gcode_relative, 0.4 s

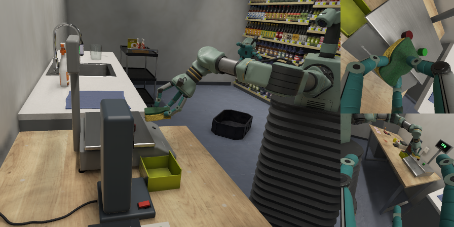R 409 -111 330, -19 96 -19, 98 18 -7, 142, tips 0 -82 147, 71 41 147, -71 41 147. L 514 583 189, 48 39 -78, 62 48 62, 37, tips 0 27 147, 23 -13 146, -23 -13 147. Camera 64 1412 513, 42 -84 -34, -88 -48 8

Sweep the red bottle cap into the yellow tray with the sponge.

T1 G91 G1 X0.2 Y0.2 Z0.0
T2 G91 G1 X19.7 Y4.0 Z1.9 A-0.8 B0.3 C-5.4 S22.4
